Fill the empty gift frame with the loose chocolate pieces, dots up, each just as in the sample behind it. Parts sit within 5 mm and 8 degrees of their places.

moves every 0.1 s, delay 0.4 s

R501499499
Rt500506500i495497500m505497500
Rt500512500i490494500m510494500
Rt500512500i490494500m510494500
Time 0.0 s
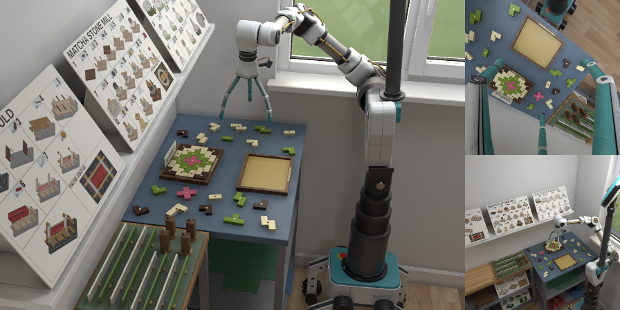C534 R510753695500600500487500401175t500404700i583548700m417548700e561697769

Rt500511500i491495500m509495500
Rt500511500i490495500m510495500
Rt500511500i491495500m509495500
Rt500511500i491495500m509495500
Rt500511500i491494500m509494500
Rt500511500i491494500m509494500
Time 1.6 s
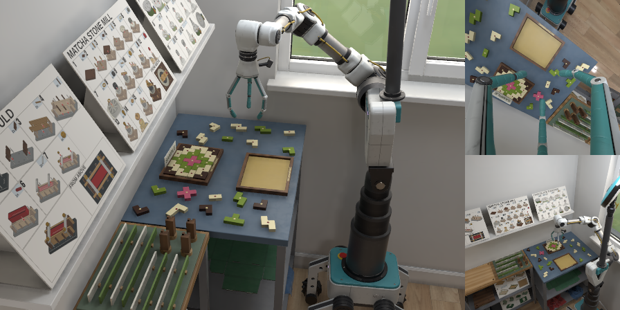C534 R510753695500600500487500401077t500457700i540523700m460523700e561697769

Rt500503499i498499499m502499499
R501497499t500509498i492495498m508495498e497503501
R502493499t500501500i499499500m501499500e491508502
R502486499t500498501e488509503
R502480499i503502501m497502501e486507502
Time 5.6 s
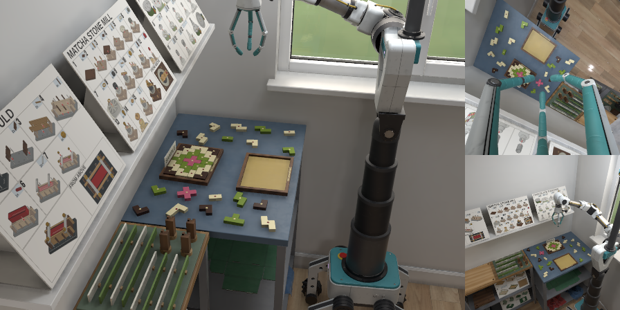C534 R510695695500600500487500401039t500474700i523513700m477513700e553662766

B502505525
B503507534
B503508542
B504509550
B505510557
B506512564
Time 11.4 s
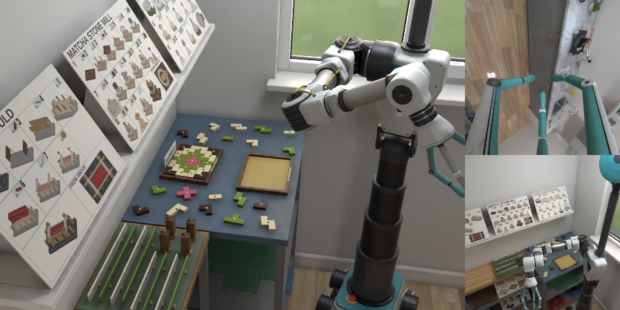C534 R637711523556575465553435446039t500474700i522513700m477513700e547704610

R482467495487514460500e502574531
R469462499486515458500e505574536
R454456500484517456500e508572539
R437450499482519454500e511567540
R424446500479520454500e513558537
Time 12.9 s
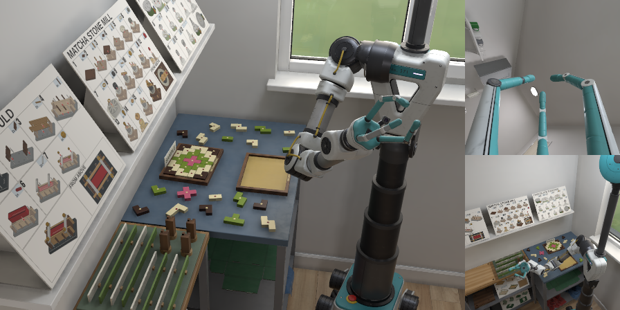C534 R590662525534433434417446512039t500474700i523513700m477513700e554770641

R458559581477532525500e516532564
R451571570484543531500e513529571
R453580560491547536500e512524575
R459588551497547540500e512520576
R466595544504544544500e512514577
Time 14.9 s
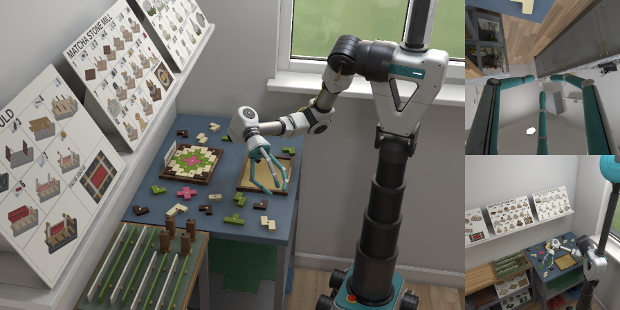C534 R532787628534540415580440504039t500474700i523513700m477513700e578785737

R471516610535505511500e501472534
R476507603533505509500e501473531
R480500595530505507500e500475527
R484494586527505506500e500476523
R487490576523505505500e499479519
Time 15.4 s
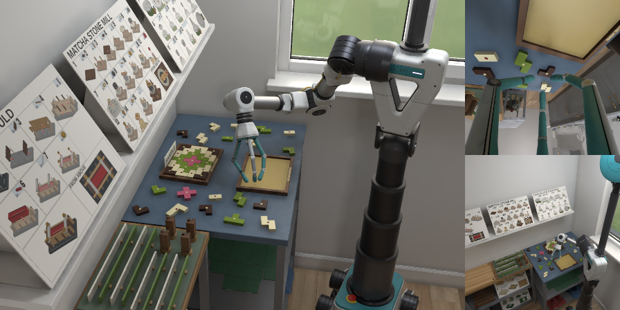C534 R514811679513585450591469471039t500474700i523513700m477513700e581774755

R490488566520504504500e499481517
R492488555517504503500e498484514
R494489544514503502500e497487511
R496490533511503501500e497489509
R498492522508502501500e497493505
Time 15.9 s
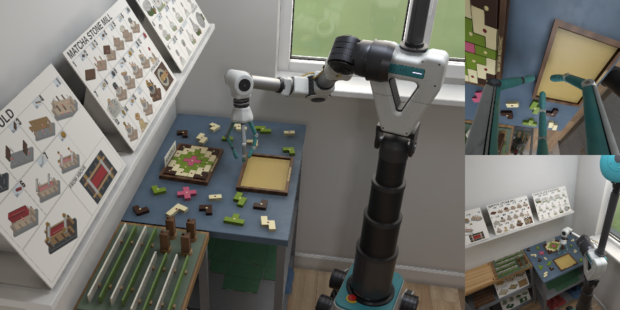C534 R506812717503598483590490457039t500474700i523513700m477513700e583765765

R499495513
hold
hold
hold
hold
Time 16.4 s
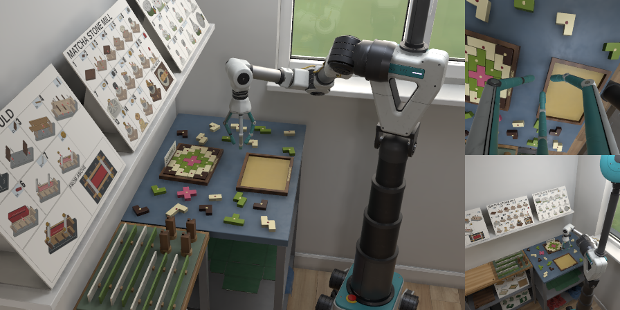C534 R504809733500600498588499453039t500474700i523513700m477513700e583760769

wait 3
R500498497
hold
hold
R500499498
hold
hold
R496500503500502500500e494492506
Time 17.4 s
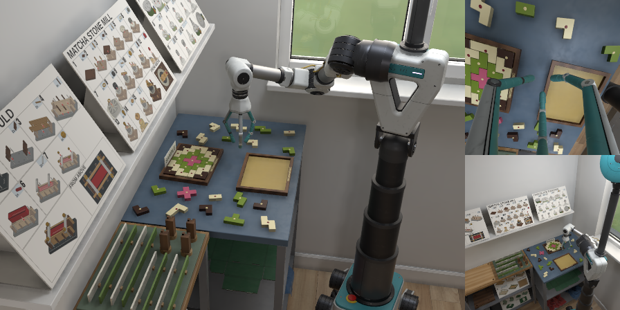C534 R504808734500600500588500453039t500474700i523513700m477513700e583760770

R490502509500504500500e490485510
R477505520500508500500e484484509
R465508531500513500500e478489504
R452511542500518500500e470494498
R443513550501521500500e463495494
R438514555501523501500e457494492
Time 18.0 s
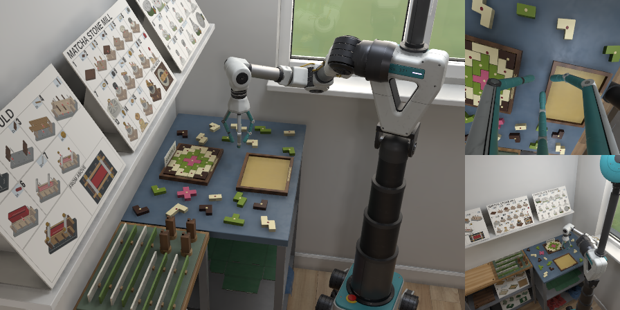C534 R502809735500600500587500451039t500474700i523513700m477513700e582758771

R437514557501523501500e453492490
R439514556501523501500e451490489
R441513553501522501500e448487487
R445512549502521501500e447485486
R449511546502519501500e447482484
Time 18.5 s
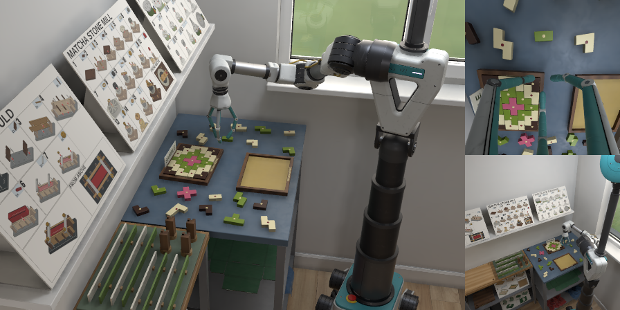C534 R483814752501600499573499432039t500474700i523513700m477513700e572755771

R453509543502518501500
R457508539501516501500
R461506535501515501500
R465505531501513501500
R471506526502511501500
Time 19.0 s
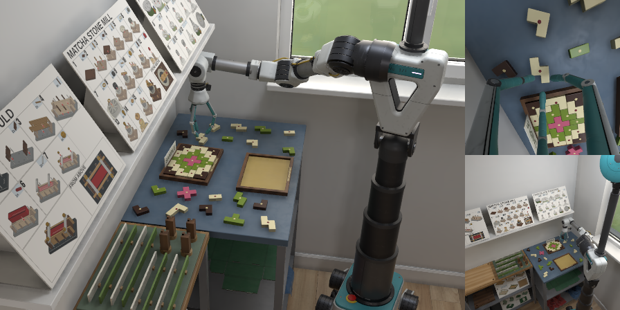C534 R464818771501600499553499415039t500474700i523513700m477513700e554750767

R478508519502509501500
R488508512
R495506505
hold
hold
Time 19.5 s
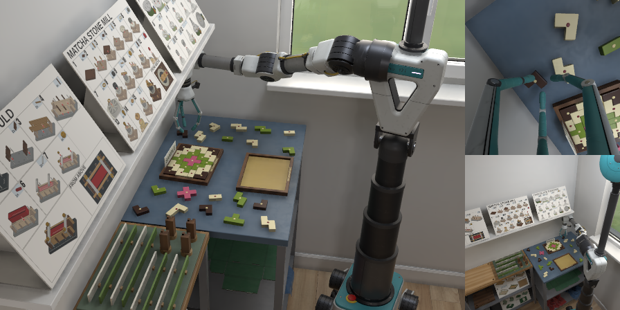C534 R448822785501600499536498407039t500474700i523513700m477513700e536740761

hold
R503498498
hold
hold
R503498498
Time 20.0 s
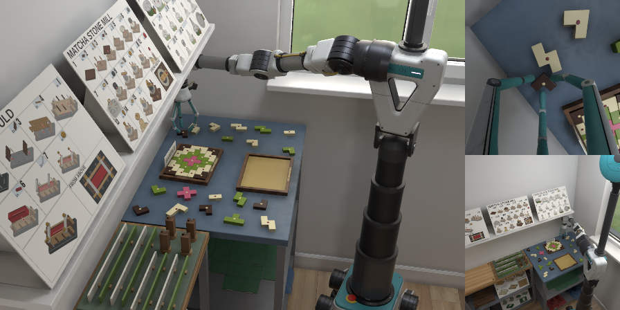C534 R444825788501600500532500405039t500474700i523513700m477513700e529736757

R503497498t500502500i499499500m501499500
R503491498t500501500
R503484497
hold
R504491497
R504500496
R504506496
R503507496
R503506497
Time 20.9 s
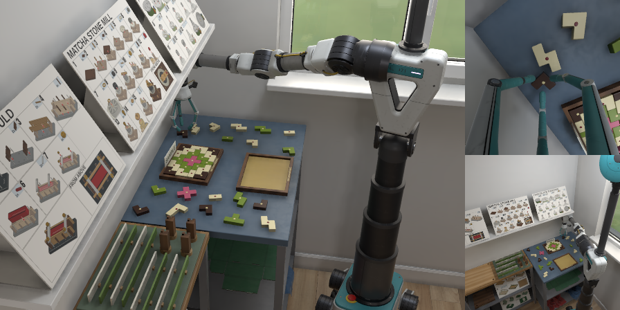C534 R445822788500600501532500405037t500475700i522512699m478512699e531736759

hold
hold
hold
hold
hold
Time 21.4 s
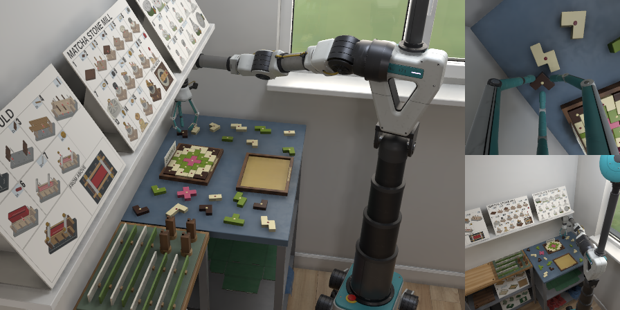C534 R445824788500600500532500405037t500475700i522512699m478512699e531737759

hold
hold
R504497497
hold
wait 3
R503503498
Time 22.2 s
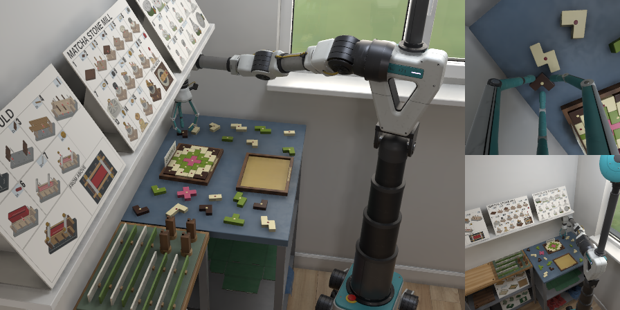C534 R445824788500600500532500405037t500475700i522512699m478512699e531737758

R503508498
R503511498
R502511498499500501500
hold
hold
hold
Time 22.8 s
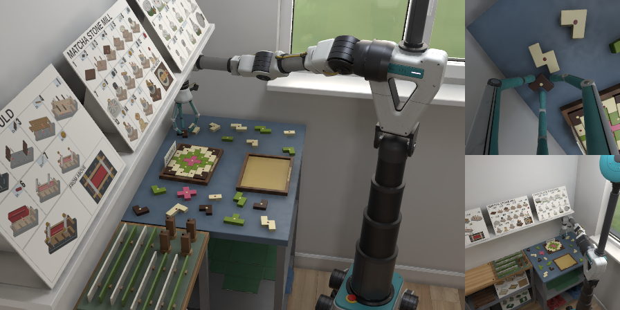C534 R446826787500600500532500405037t500475700i522512699m478512699e532738759

hold
Rt500498500i502501500m498501500
Rt500496500i504502500m496502500
hold
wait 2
R503496498
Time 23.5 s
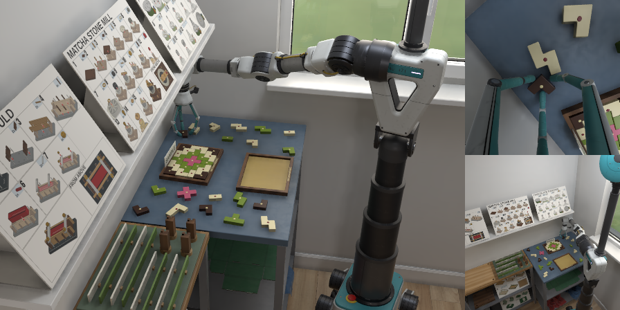C534 R445829787500600499532500405038t500474700i522513699m478513699e531738757

R503488498
R503479498e496495499
R503479498
hold
R503492498
hold
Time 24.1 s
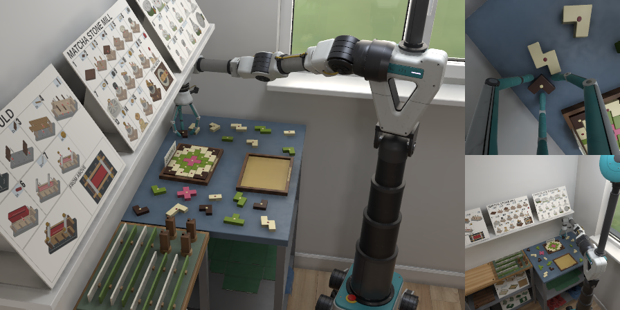C534 R445828787500600499532500405045t500471700i525514700m475514700e531738758

R502497498
hold
R502497498t500503500i497499500m503499500
R502493498t500504499i495497499m505497499
R502490498t500502500i498499500m502499500
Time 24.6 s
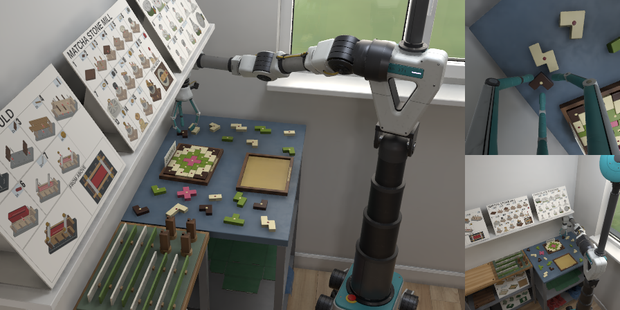C534 R446823787500600499532500405045t500471700i525514700m475514700e533739759

hold
R501495498501501500500
R500502498
R499506498500502500500
R500508498
R501506498500501500500
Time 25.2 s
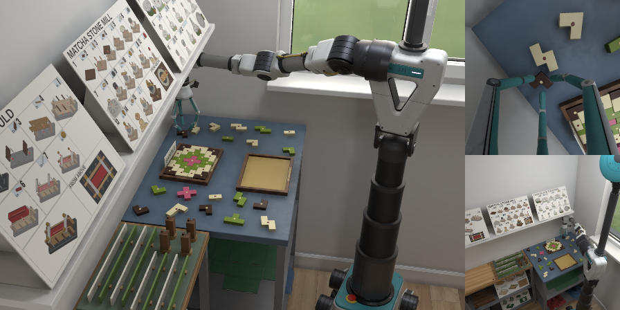C534 R446822787500600500532500405039t500474700i522513699m478513699e533738760

R502504498
hold
hold
hold
hold
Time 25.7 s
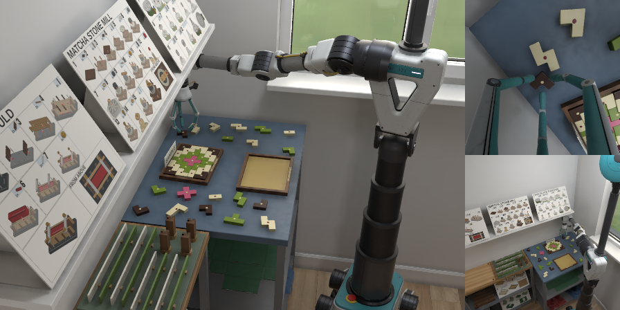C534 R445824787500600500530500405040t500474700i523513699m477513699e531738758

R503502498500499500500
R503507499
R503510499
R503510498
hold
hold
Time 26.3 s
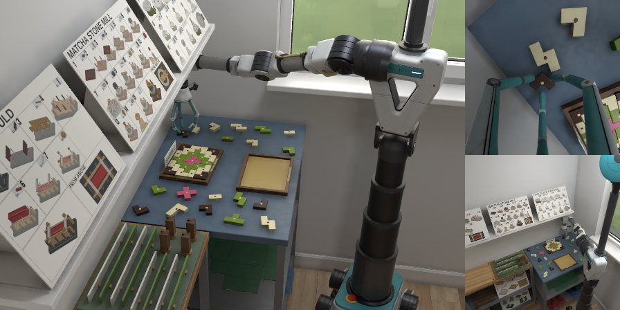C534 R445825787500600500530500405040t500474700i523513699m477513699e531738758

hold
hold
R503498498
hold
hold
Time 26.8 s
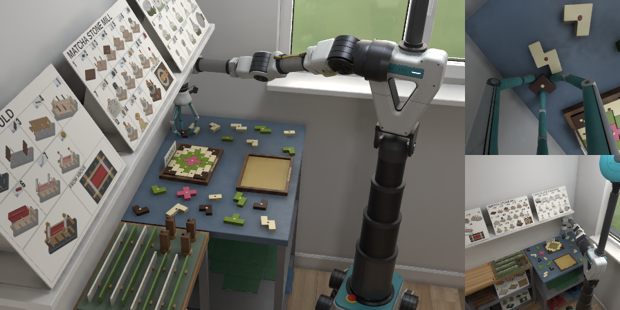C534 R445829788500600500531500405040t500474700i523513699m477513699e529738756

Rt500503500i498499500m502499500
Rt500506500i496498500m504498500
hold
Rt500505500i496498500m504498500
Rt500503499i497498499m503498499
Rt500504499i495497499m504497499
R503496497t500504499m505497499
R503487497
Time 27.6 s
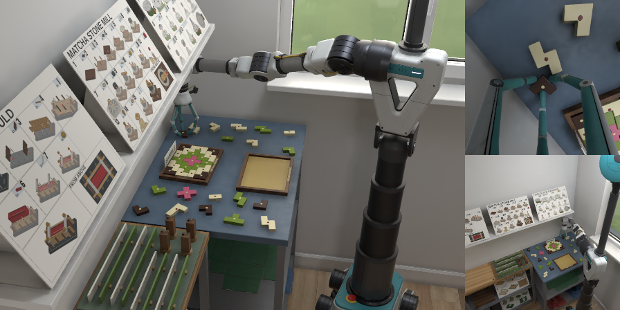C534 R445829788500600500531500405031t500479700i520511699m481511699e529738756

R504478497500499500500
R508473495500497500500
R514474492500494500500
R521481486500490500500
R528487481500487500500e529520513
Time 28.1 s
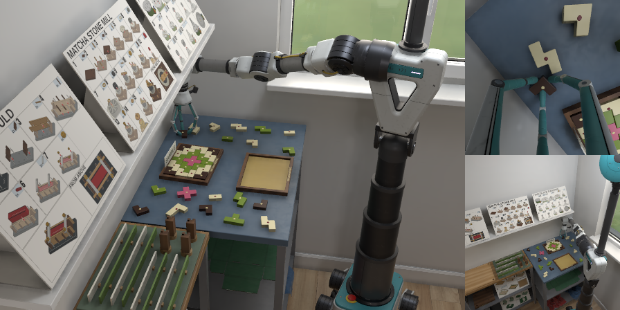C534 R445828787500600500531500405027t500481699i517510699m483510700e529738757

R534492476500483500500
R539494473500481500500
R543496470500479500500
R547497467499476500500
R554498462499472499500e546518512
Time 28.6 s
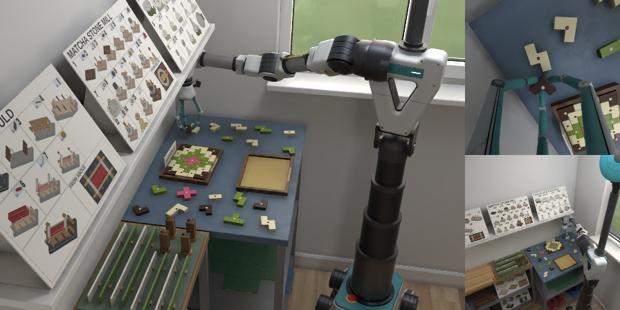C534 R450820784500600500540500409027t500481699i517510699m483510700e538741763

R560499457499469499500e550517512
R566499453499466499500e553514512
R569499452499465499500e553510512
R570499451499464499500e552505511
R570499451499464499500e550502510
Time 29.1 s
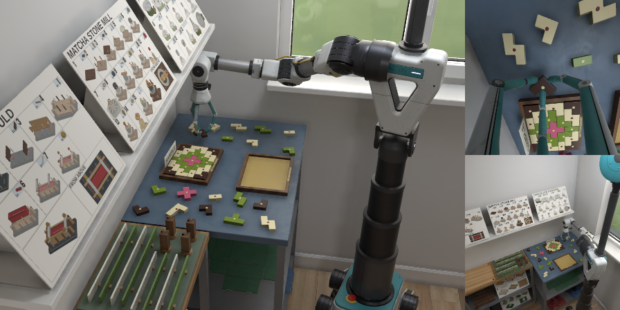C534 R467819772499600501566501425027t500481699i517510699m483510700e557750769

R570499450499464499500e548498509
R569499451499464499500e545496508
R565499454499466499500
R558500459499470499500
R545502468499477499500
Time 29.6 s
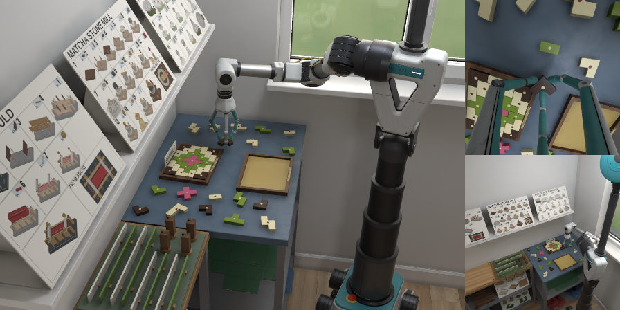C534 R492819754499600501592501462027t500481699i517510699m483510700e579754774

R532504477499483499500
R519505486
R509504493
hold
R502501498
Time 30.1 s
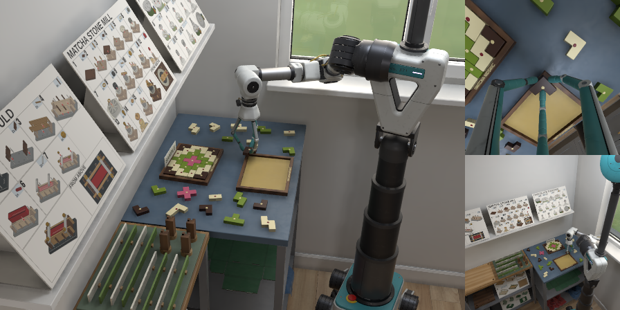C534 R514820739499600501600501501027t500481699i517510699m483510700e595751776

hold
hold
hold
hold
hold
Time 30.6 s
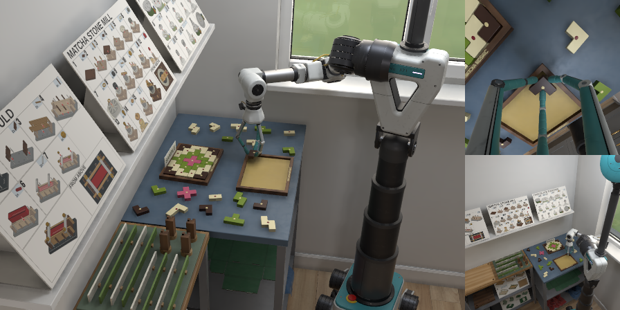C534 R517821737500600500600500507027t500481699i517510699m483510700e598751777

R499499499
hold
R498500499
R499499499
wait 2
R500499499501498500500
R499500499501497500500
R499501499
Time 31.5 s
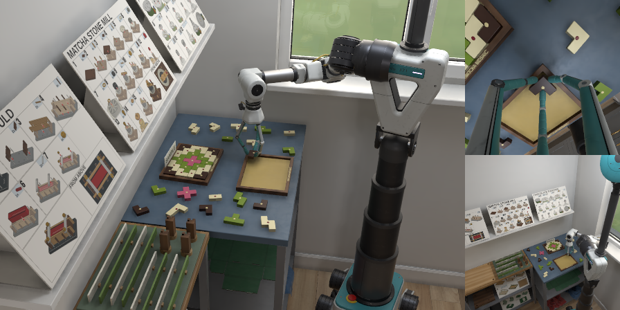C534 R517822737500600500600500507027t500481699i517510699m483510700e598751776

R499502499
R500503499e498508495
R500504499e500513492
R501505499i495498498m504496498e502516489
R501505499e501516489
Re501511492
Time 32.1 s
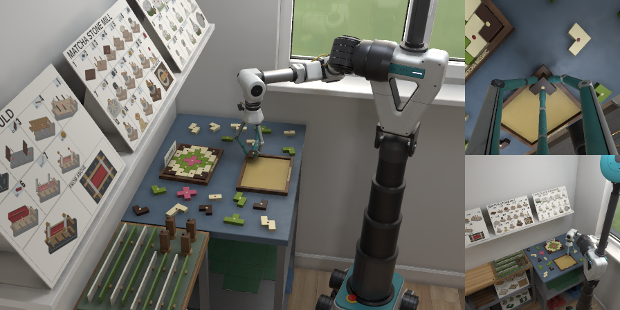C534 R516822737500600500600500509027t500481699i517510699m483510700e597751777

R500502499t500503499i497498499m505498498
hold
hold
R500499499
hold
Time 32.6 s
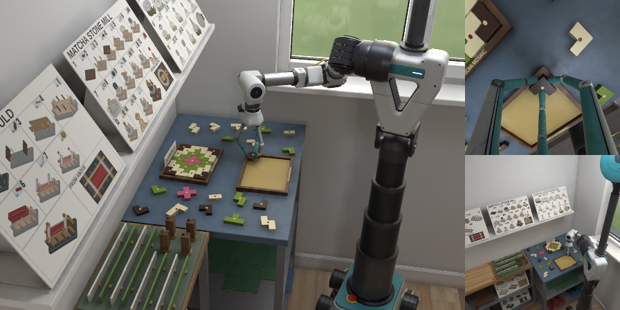C534 R516824737500600500600500510026t500481699i517510699m482510699e598755774

hold
Rt500501500i498499500m502498500
Rt500500501i500500501m500500501
Rt500499500i501500500m499501500
Rt500498499i501501499m499501499
Rt500498499i502501499m498501499
R501498499t500497500i503502500m497501500
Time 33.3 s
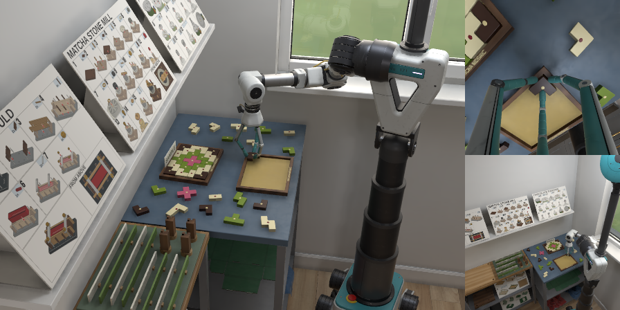C534 R516825737500600500600500510027t500481699i517510699m482510699e598756773

R501492499t500495500i503502500m497502500
R500486498i503501500
R497486494500501500500t500497500m499501500
R491490487500502500500i501500501m499500501
R481495475500504500500
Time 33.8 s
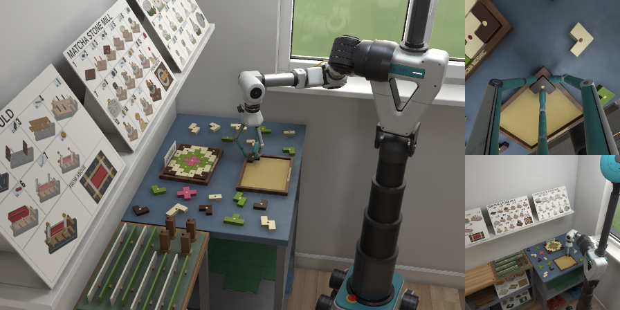C534 R516824737500600500600500510032t500478699i520512699m480512699e598756773

R470498463500505500500e453517485
R459499451500507500500e438522477
R452499442500509499500e426515476
R447498437500510500500e418505476
R446498435501510500500e413491479
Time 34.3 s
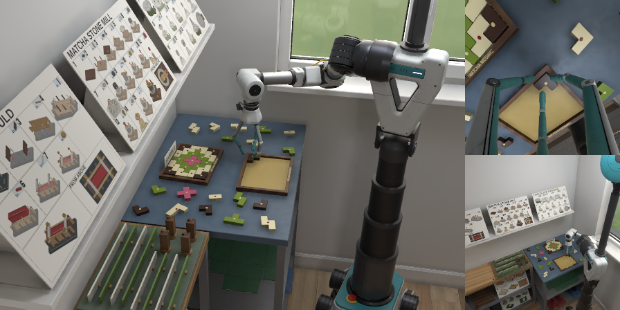C534 R514821734500600500600500508040t500474699i523513700m477513700e595756773

R446498434500510501500e416490473
R446498434500510501500
R446498434500510501500e423488460
R446498434500510501500e426486455
R445498434500510501500
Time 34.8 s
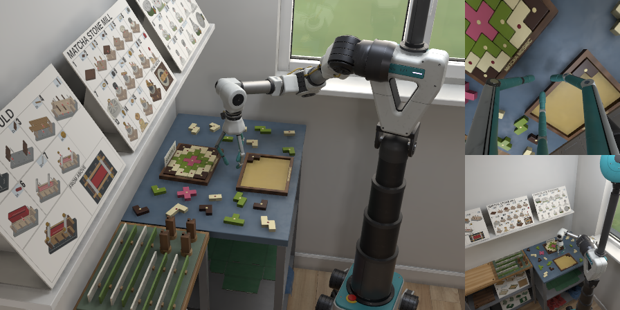C534 R498821717501600500600499498040t500474699i523513700m477513700e568760766

R445498434500511501500
R445497435499511501500
R446497436499511501500e451494433
R449498440499510501500e459496432
R455499446499508501500e467497435
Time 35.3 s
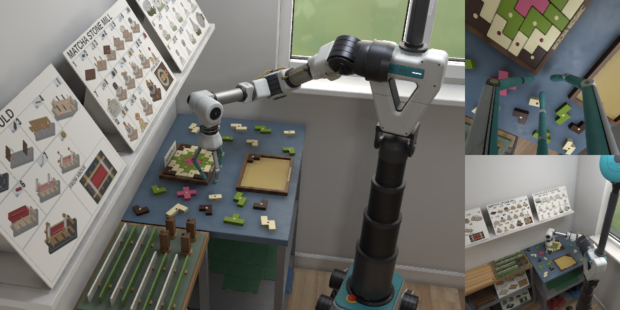C534 R475821690501600501599499484040t500474699i523513700m477513700e539756752

R466503458500506501500e477498446
R476506470500504502500
R487507483
R495506492
R499503498499501501500
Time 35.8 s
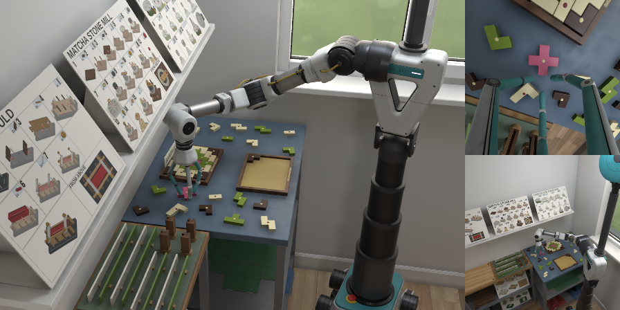C534 R454822666502600500596499471040t500474699i523513700m477513700e520753727

R501501500
hold
hold
hold
hold
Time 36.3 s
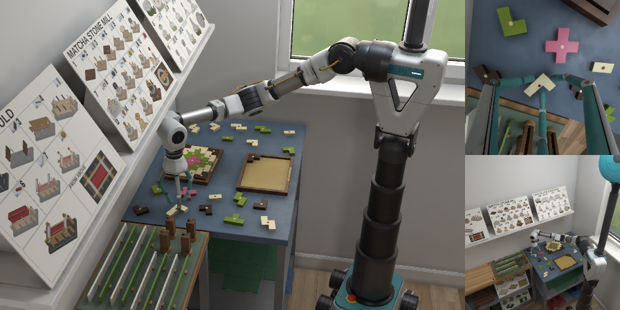C534 R448825658500600501595500467040t500474699i523513700m477513700e516753717

hold
R502498501
R503498502
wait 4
R502503501
R502507501
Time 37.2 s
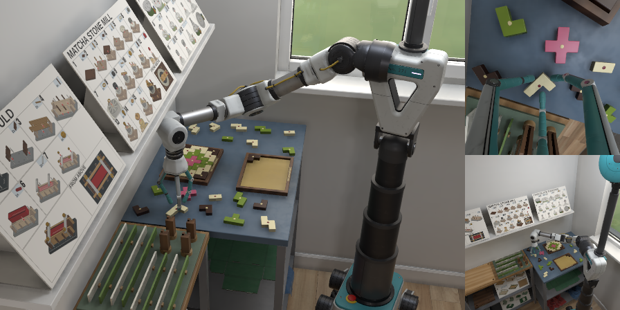C534 R448825659500600500594500467040t500474699i523513700m477513700e516754718

R502510501
R501510501
hold
R501503500
hold
hold
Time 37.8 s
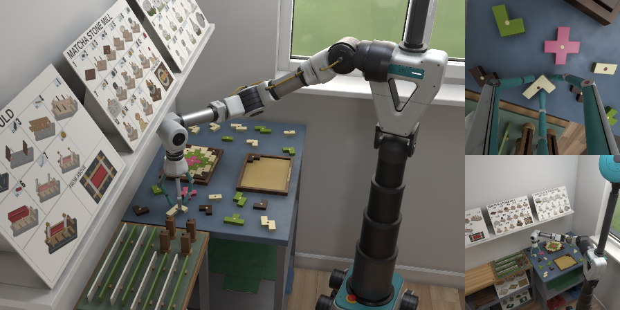C534 R448827659500600500594500467040t500474699i523513700m477513700e517754718

hold
R502498501t500502501i497498500m503498500
Rt500504501i495497500m505497500
Rt500505500i495497500
Rt500502499i498499499m502499499
Rt500505498i495497498m505497498
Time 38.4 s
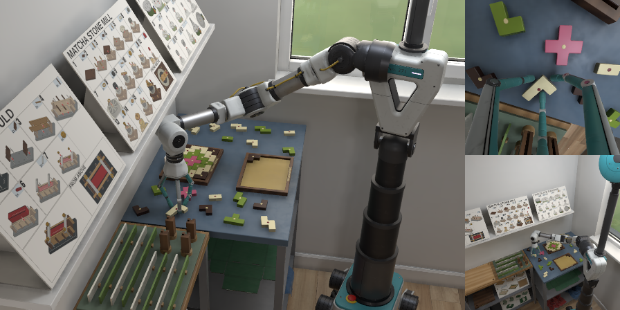C534 R448829659500600500594500467039t500474699i523513700m477513700e517755717

Rt500504499
hold
Ri496498499
R502497500
R502488500
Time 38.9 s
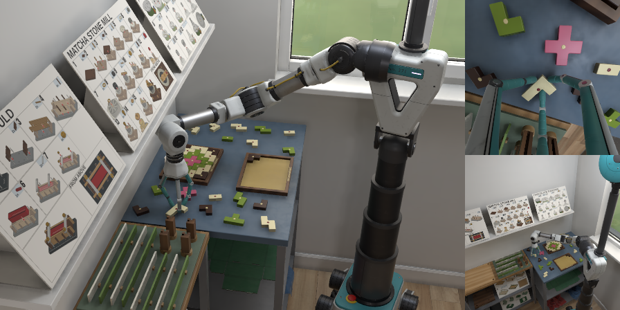C534 R448829659500600500594500467027t500479699i517510699m482510699e517755718

R502478501
R506473505500502500500
R513474510500504500500
R526481520500509500500e511502527
R538486530500513500500e521508539
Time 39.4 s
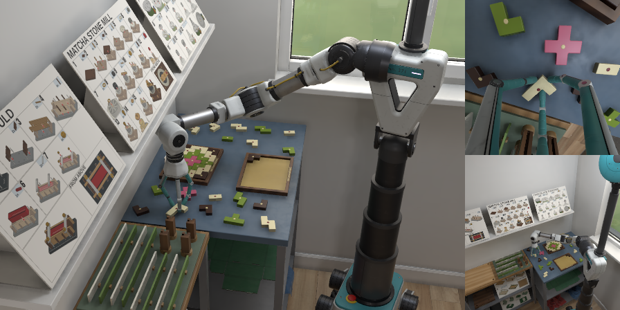C534 R448828659500600500594500467027t500480699i517510699m482510699e517755718

R550492541500518500500e533514549
R559495549500521500500e541514556
R564497554500523499500e545507562
R566497556501524499500e549502563
R567497556501525499500e550494564
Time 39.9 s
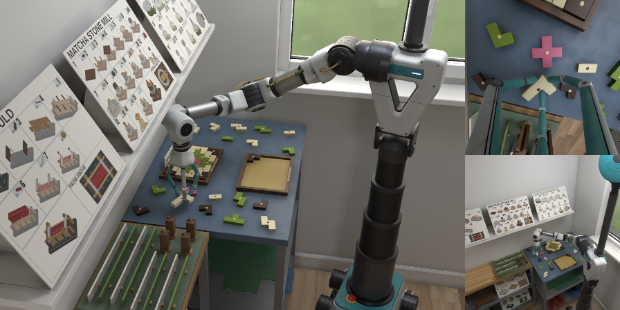C534 R453820663500600500592500460027t500480699i517510699m482510699e519754726

R568498556501525499500e556496558
R568498556501525499500
R568498556500524499500
R567498556500524499500
R567498555500524499500
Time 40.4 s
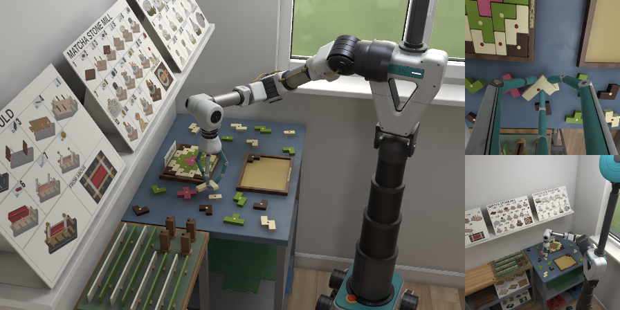C534 R476820682499600499577500436027t500480699i517510699m482510699e537757749

R567498555501524499500
R567498555501525499500
R566498555501525499500e596499514
R566499554501525499500e599497506
R562500550501523500500
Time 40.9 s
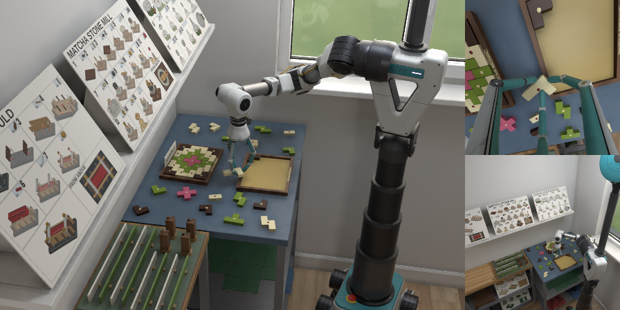C534 R504819705500600499550499413027t500480699i517510699m482510699e565758766

R556501545501520500500
R543502535501516500500
R530504524501511499500
R517504513
R508504506
